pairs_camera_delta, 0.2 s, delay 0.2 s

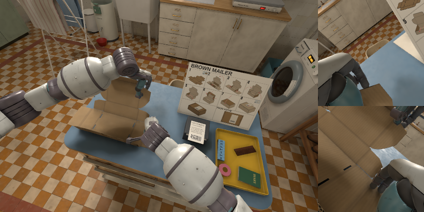R -47 154 776, -5 61 79, -1 -80 61, 97, tips 21 -2 153, 30 114 155, 5 116 153. L -82 -72 791, -8 72 69, -39 61 -69, 28, tips 24 -25 134, 25 -91 135, 9 -55 92. Base. Camera 730, 5 -61 -79

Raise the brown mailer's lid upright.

R: position x=+0 y=+11 z=+12 rotation rx=-1.3 ry=-0.2 rz=-0.1 grip=-3 thumb thumb_x=+0 thumb_y=+4 thumb_z=+0 index index_x=+0 index_y=+1 index_z=+0 middle middle_x=+0 middle_y=+0 middle_z=+1 | L: position x=-3 y=+6 z=-16 rotation rx=-0.5 ry=-0.2 rz=+0.2 grip=+1 thumb thumb_x=+0 thumb_y=+0 thumb_z=+0 index index_x=+0 index_y=+0 index_z=-1 middle middle_x=+0 middle_y=+0 middle_z=+0 | base forward=+0 left=+0 turn_left=+0.0
